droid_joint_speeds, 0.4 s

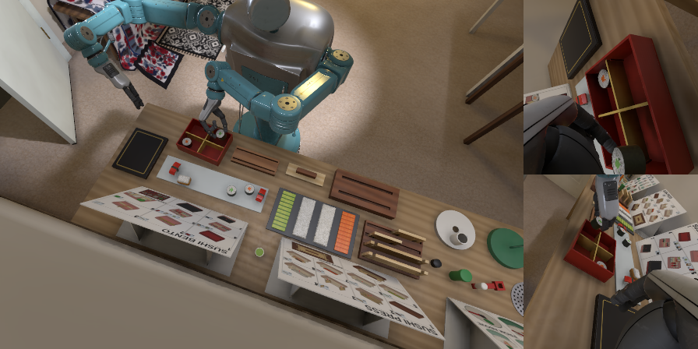R joints 61 84 -30 96 119 -87 -57, 453 -421 136, 0 0 -100, 34 94 0, 96, tips 15 -12 123, 21 106 124, 4 106 125. L joints 113 -11 -94 102 64 -103 51, 429 -70 87, 24 60 -76, -71 65 29, 18, tips 15 -24 124, 15 -70 125, 6 -43 71. Torso joints 170. Base. Camera 879 235 969, -37 -9 -92, -39 92 7

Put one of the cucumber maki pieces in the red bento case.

[0.00, 0.00, 0.00, 0.00, 0.00, 0.00, 0.00, 0.00, 0.000, 0.000, 0.000, 0.000, 0.000, 0.000, 0.000, 0.000, 0.000, -0.08, -0.01, -0.10, 0.00, -0.08, 0.05, 0.04, 0.83, 0.000, 0.000, 0.000, 0.000, 0.000, 0.000, 0.000, 0.000, 0.000, 0.000, 0.000, 0.000, 0.000]
